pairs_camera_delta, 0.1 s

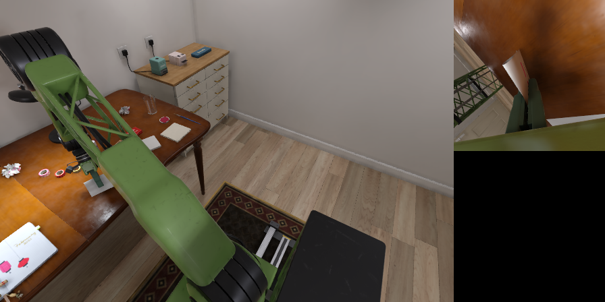R -564 165 1007, 32 90 30, -46 -12 88, 2. Base. Camera 852, 0 -72 -70

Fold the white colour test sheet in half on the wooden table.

position x=+12 y=-1 z=+5 rotation rx=-6.5 ry=-0.1 rz=-4.9 grip=-2 | base forward=+0 left=+0 turn_left=+0.0
